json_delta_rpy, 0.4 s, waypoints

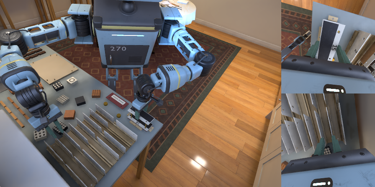R 571 -334 92, 21 26 -94, 70 -71 -5, 24. L 470 56 70, 0 0 -100, 70 -71 0, 57. Base. Camera 993 -70 767, -69 14 -71, 12 99 8

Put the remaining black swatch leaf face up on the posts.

{"right": {"position": {"x": 4.1, "y": -11.3, "z": -1.0}, "rotation": {"roll": -1.5, "pitch": -1.4, "yaw": -0.1}}, "left": {"position": {"x": 0.2, "y": 0.1, "z": 0.1}, "rotation": {"roll": -0.1, "pitch": -0.1, "yaw": 0.0}, "grip": 0.46}}
